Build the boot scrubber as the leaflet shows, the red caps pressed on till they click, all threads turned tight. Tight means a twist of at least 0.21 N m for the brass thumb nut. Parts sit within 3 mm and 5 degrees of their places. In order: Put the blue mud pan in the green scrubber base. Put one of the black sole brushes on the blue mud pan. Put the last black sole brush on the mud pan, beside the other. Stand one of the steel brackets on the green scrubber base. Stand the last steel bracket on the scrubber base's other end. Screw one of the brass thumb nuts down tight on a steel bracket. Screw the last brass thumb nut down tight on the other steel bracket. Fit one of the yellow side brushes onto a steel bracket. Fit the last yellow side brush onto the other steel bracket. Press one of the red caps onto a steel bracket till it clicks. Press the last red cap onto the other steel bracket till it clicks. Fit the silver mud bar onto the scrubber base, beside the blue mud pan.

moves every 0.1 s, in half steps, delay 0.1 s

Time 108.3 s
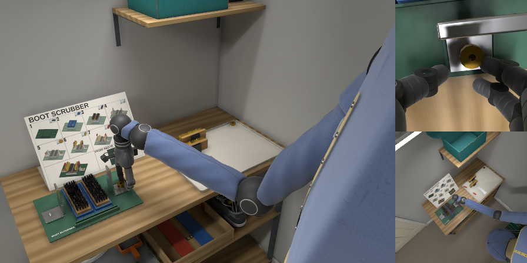C531 R436714514498600503458497590033t500473676i515531679m485527678e548673449

R458496517i500495499
R473498491i500501500
R476496479
R478494481t500505499
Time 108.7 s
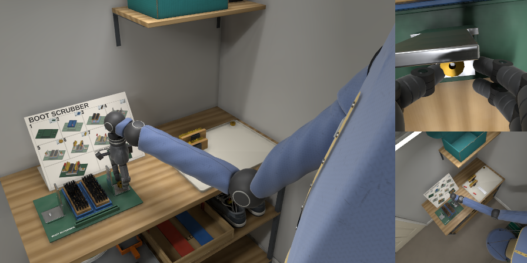C531 R430714516499600502457498590035t500468677i515525678m485527678e542668451

R501496474t500506499
R528498469t500507499
R536498484t500503499
R532496504t500499500
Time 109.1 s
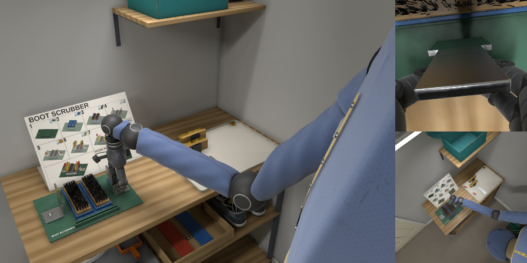C531 R431713512498600503457496590032t500474676i515531679m485527678e546672448

R533498508i500495499
R530498504i500493499
R498498518i500492499
R462496533i500491498
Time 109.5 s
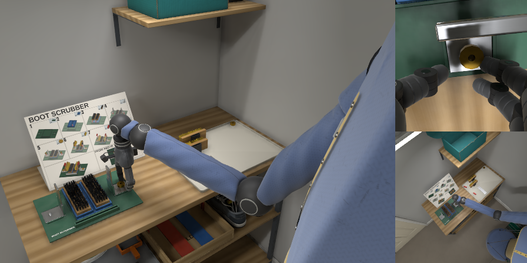C531 R436714514498600503458497590034t500472676i515531679m485527678e548673449

R457496519i500495499
R473498491i500501500
R476498479
R478496481t500506499
